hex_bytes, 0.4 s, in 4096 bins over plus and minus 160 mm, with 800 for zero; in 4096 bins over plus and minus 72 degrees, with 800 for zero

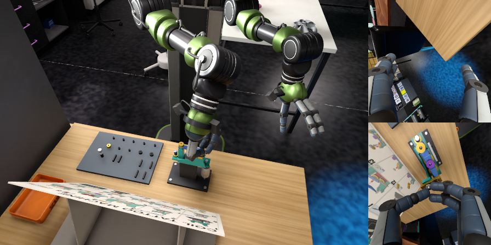R 56 506 380, 12 99 -1, 61 -6 79, 0, tips 0 -8 129, 12 9 132, -12 5 129. L 343 525 480, 20 72 -66, -21 69 69, 126, tips 0 75 145, 12 -74 147, -12 -74 147. Base. Camera 1533, 1 72 69, 100 -1 0

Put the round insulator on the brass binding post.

7F87F780B800800800F088007AE809800840800800836801800800800800800800000800800800800800800800800800800800800
